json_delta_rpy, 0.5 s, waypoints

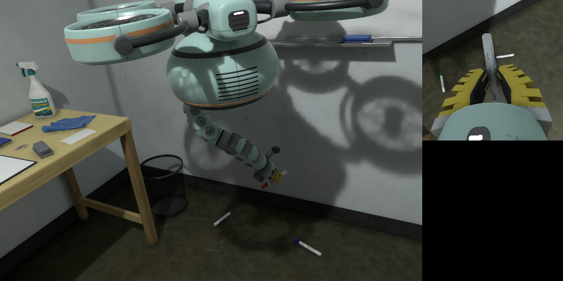R 140 -202 449, 25 -55 -80, -91 -43 1, 13. Camera -1059 260 1273, 88 -16 -44, -24 -96 -13

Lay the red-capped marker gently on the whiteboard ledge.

{"arm": {"position": {"x": -0.1, "y": 0.2, "z": 127.4}, "grip": 0.12}}
